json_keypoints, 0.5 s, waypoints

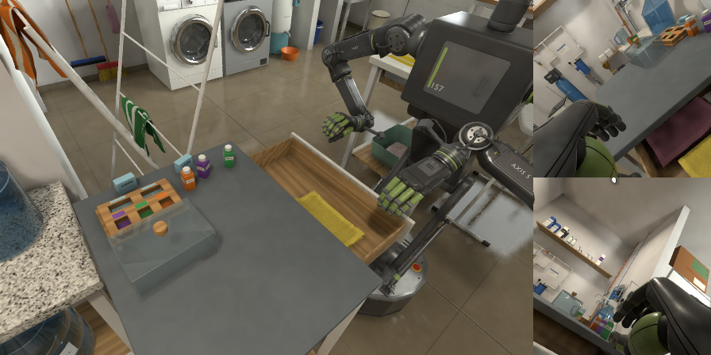R 245 -252 886, 93 1 -36, 36 0 93, 12, tips 15 33 125, 21 60 126, 4 60 125, -12 61 122, -28 63 109. L 413 81 963, 26 -8 -96, -95 16 -27, 59, tips 15 -10 124, 21 -84 125, 4 -84 126, -13 -83 122, -28 -86 109. Base. Camera 982 241 1495, -48 -53 -70, -78 62 6
{"right": {"points": [133.1, -252.7, 928.4, 239.6, -251.7, 870.8, 250.9, -251.8, 900.5], "thumb": [14.8, 33.3, 124.6], "index": [20.6, 59.9, 125.6], "middle": [3.9, 60.3, 125.1], "ring": [-12.3, 61.2, 121.6], "little": [-27.9, 62.8, 109.2]}, "left": {"points": [381.8, 90.9, 1078.5, 375.4, 87.5, 952.5, 450.1, 74.9, 973.6], "thumb": [15.0, -10.0, 124.2], "index": [20.8, -83.7, 125.4], "middle": [3.9, -83.5, 125.6], "ring": [-12.6, -83.4, 121.9], "little": [-27.7, -86.3, 109.0]}, "base": [0.0, 0.0, 0.000]}

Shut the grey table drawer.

{"right": {"points": [111.2, -259.7, 838.5, 222.8, -259.6, 791.6, 231.1, -259.7, 822.3], "thumb": [14.8, 33.7, 124.2], "index": [20.6, 60.0, 125.6], "middle": [3.9, 60.1, 125.1], "ring": [-12.3, 61.1, 121.7], "little": [-27.9, 63.2, 109.1]}, "left": {"points": [383.2, 94.5, 1086.9, 379.4, 93.3, 960.7, 453.8, 80.8, 983.1], "thumb": [15.1, -10.1, 124.2], "index": [20.4, -84.5, 125.6], "middle": [3.8, -83.7, 125.7], "ring": [-12.6, -83.5, 121.8], "little": [-27.6, -86.4, 108.9]}, "base": [0.2, 0.0, 0.000]}
